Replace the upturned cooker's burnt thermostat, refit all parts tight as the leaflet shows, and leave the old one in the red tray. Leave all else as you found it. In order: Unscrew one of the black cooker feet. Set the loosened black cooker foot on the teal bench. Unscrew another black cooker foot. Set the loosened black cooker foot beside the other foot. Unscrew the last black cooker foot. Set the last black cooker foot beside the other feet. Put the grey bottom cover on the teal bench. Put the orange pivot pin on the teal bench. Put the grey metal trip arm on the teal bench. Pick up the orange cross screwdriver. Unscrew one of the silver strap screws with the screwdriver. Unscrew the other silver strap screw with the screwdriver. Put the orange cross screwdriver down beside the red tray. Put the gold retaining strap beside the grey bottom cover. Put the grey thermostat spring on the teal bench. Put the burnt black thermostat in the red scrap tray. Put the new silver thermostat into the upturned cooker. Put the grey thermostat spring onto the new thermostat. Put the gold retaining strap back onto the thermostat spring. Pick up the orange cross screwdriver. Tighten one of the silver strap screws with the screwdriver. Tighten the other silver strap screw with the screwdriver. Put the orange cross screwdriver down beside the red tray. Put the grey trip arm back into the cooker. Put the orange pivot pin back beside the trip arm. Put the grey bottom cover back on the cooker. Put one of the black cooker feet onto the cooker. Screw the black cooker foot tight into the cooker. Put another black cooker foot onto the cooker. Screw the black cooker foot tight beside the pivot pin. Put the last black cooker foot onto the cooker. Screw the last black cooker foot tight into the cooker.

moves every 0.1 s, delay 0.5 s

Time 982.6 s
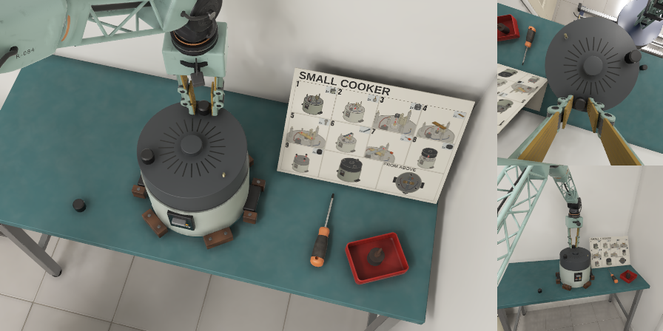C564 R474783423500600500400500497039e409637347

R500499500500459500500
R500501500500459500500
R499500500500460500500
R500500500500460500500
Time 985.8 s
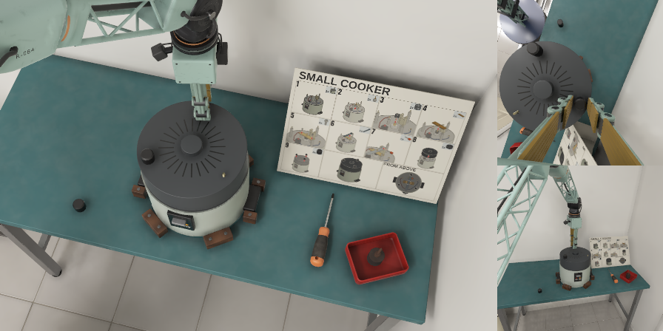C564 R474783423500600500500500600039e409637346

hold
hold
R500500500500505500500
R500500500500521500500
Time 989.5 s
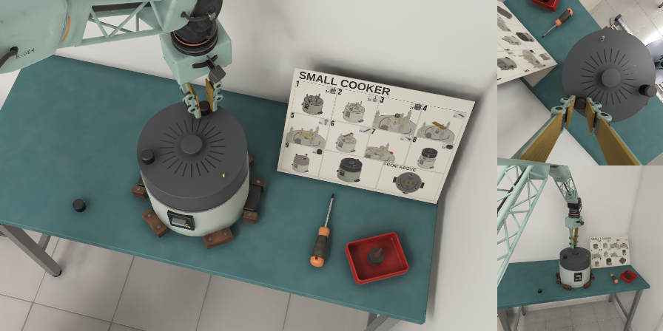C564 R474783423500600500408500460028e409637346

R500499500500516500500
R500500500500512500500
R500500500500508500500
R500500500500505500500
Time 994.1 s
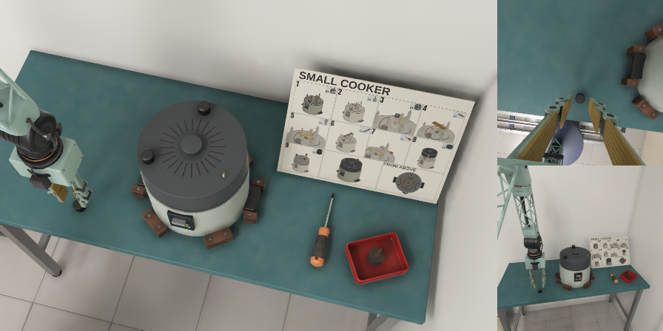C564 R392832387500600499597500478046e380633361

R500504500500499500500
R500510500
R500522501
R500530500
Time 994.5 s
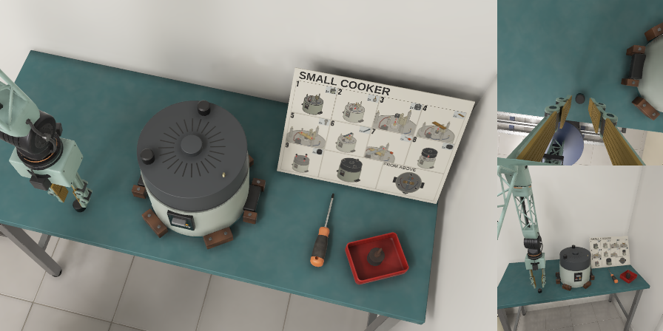C564 R392832386500600500597500477046e380633361

R500526500
R500515500
R500505500
hold
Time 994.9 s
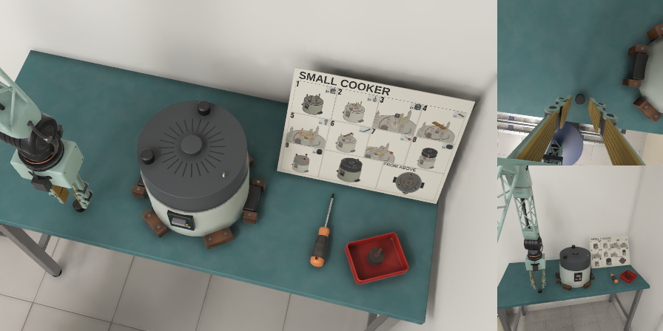C564 R392835386500600500598500478046e381634362

hold
R500499500500500500460
R500500500500500500460
R500500500500500500460
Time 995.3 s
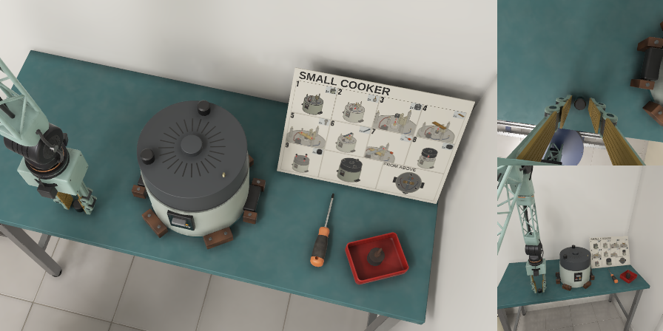C564 R392844386500600500597500478046e384643368

hold
R500500500500500500464
hold
hold
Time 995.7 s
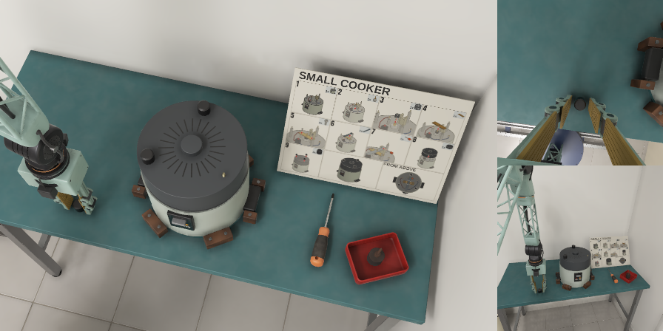C564 R392844386500600500598500478046e384643369

hold
R501480500
R502460500
R503446499
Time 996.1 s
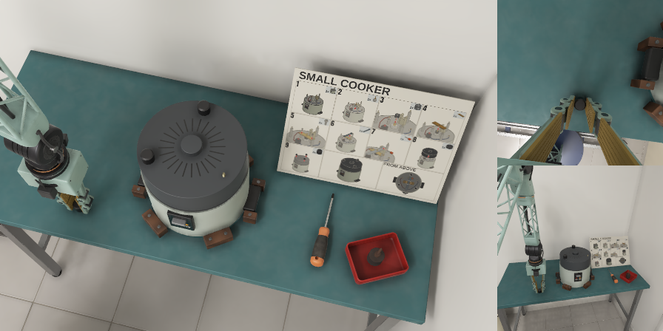C564 R392844386500600500598500478029e384643369

R505446500
R508444499
R511443499499499501500
R515446499499493501500
R520447499499486500500
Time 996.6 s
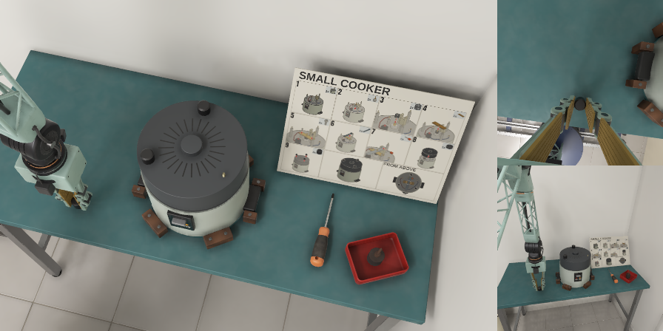C564 R393836386500600501598500478029e381636363

R525449499499477500500
R529451498499469500500
R534455498499465500500
R539459498499465499500
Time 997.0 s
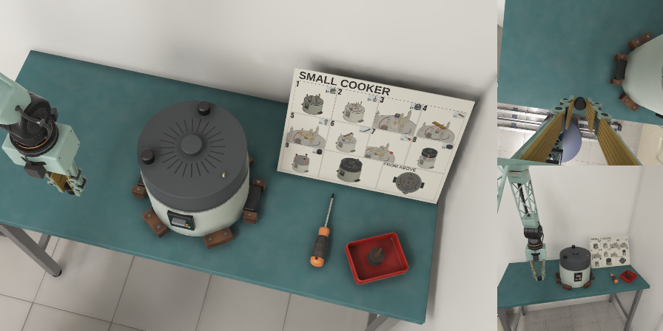C564 R396812386500600501598500478029e376618346

R544464499499465499500
R548468498499465499500
R551474498499466499500
R552480497500467498500
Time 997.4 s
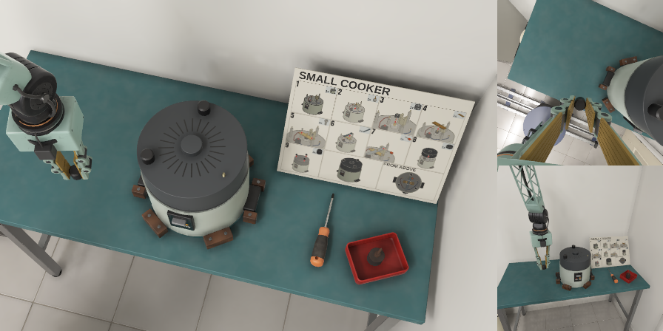C564 R406790386499600501599500510029e373607329

R553486497500467498500
R555489497500466498500
R557493498500466498500
R557496498500465498500
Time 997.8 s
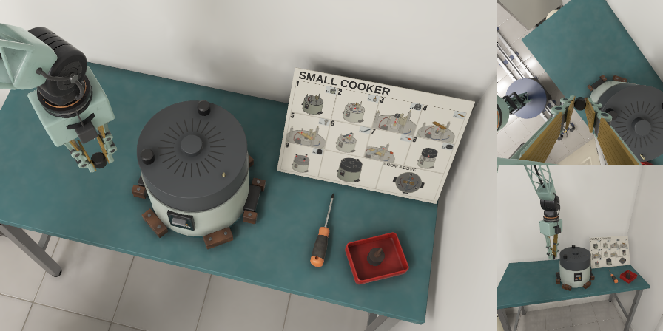C564 R423774385499600501581501559029e377603319

R558500497500465498500
R559504497500465498500
R557511497500465498500
R554517497501466497500
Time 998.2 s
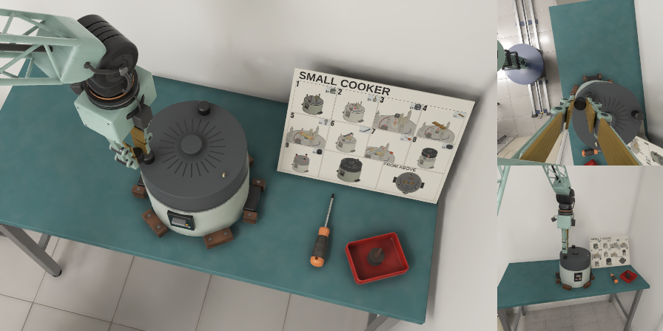C564 R445766384498600501543500590029e386605317

R541527498501476497500
R523533499501489497500
R509526500
R502511500
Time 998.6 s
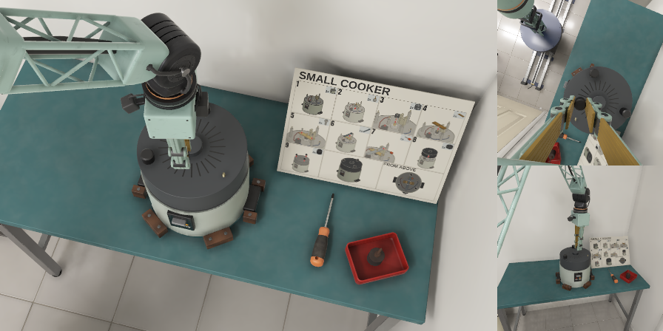C564 R470766382498600500493500600029e400612318

hold
hold
hold
hold
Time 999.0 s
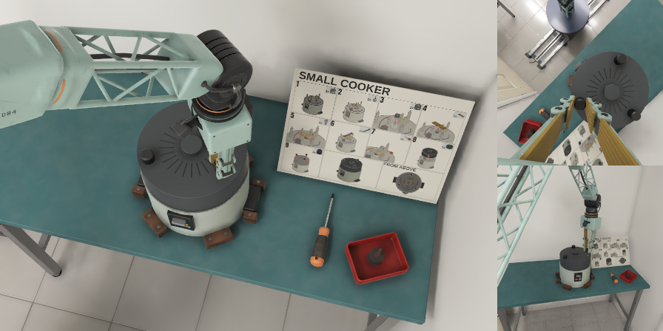C564 R486776382498600500460499592029e413622321

hold
R500501500
R500502500499500500500
R500505500
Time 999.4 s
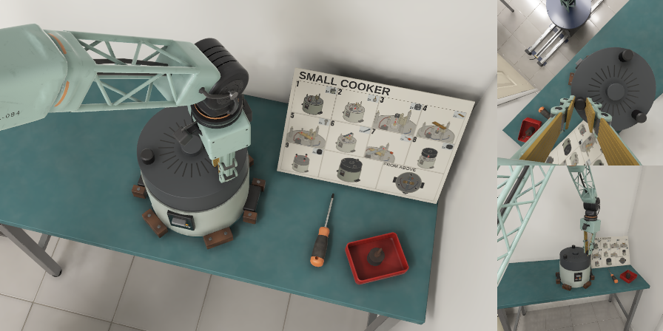C564 R487778382501600501459500591029e413623322

R500509500
R500511500
R500510500
hold
hold
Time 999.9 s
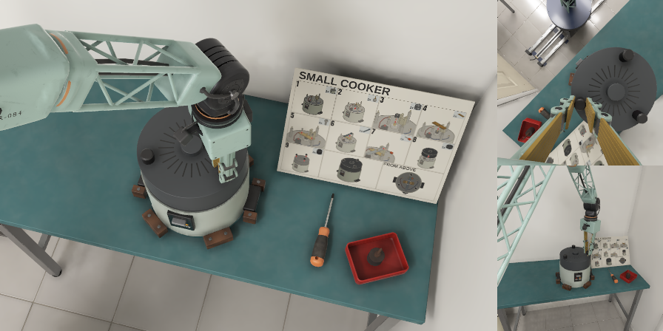C564 R487779382500600500459500591029e413623322

R500501500500517500500
R500501500500534500500
R500501500500541500500
R500501500500541500500
